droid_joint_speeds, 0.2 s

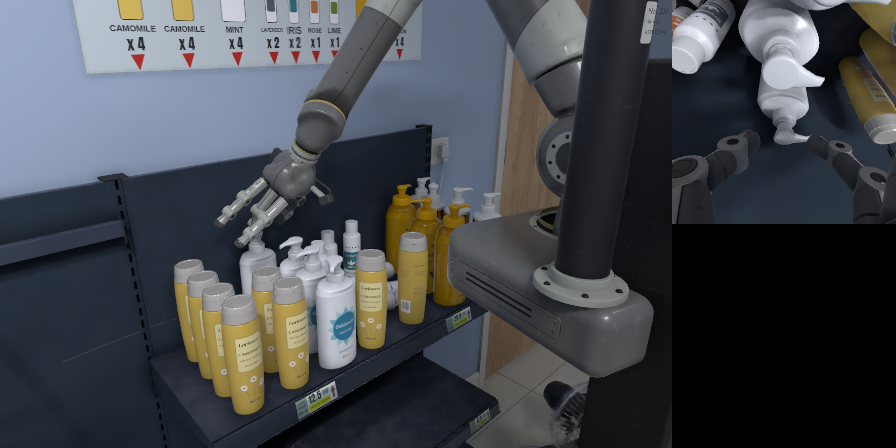R joints -11 28 19 118 -44 5 -56, 596 304 264, 43 32 -84, -54 84 5, 50, tips 0 -38 176, 30 122 159, 0 35 178, -30 124 156. Torso joints 892. Base. Camera -368 568 601, 86 -38 -33, -41 -91 -3

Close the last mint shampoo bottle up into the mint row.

[-0.29, 0.14, -0.29, -0.10, 0.02, -0.10, 0.13, 0.67, 0.000, 0.000, 0.000, 0.000, 0.000, 0.000, 0.000, 0.000, 0.000, 0.000, 0.000, 0.000, -0.001, 0.000, 0.000, 0.00]
